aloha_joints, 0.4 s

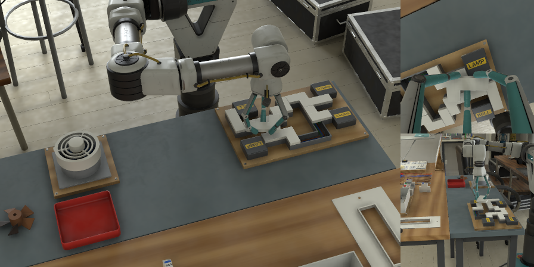R joints 103 15 -90 101 -82 91 45, 418 80 75, -1 -1 -100, -76 -66 2, 37, tips 0 -24 199, 20 11 199, -24 14 200. Torso joints 277. Camera 1679 -414 1372, -69 17 -70, 27 96 -3
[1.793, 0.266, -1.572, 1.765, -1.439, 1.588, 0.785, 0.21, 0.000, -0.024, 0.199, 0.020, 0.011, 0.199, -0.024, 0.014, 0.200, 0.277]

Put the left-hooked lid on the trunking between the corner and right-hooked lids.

[1.768, -0.030, -1.571, 1.394, -1.462, 1.588, 0.421, 0.13, 0.000, -0.019, 0.198, 0.015, 0.010, 0.198, -0.016, 0.007, 0.197, 0.277]
